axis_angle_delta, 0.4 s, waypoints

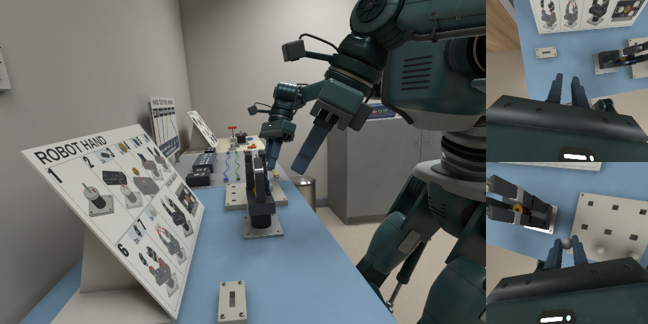R 434 -89 124, 33 27 -90, 42 -90 -11, 20. L 425 247 205, 47 -17 -86, -34 -94 0, 18. Base. Camera 520 631 301, -2 -97 -22, -100 4 -8

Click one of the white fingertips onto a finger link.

right position: 3.2 7.9 12.5; rotation: 0.66 0.18 -0.73 17.5; gripper: 0.0
left position: 0.0 0.0 0.0
base: 0.0 0.0 0.0
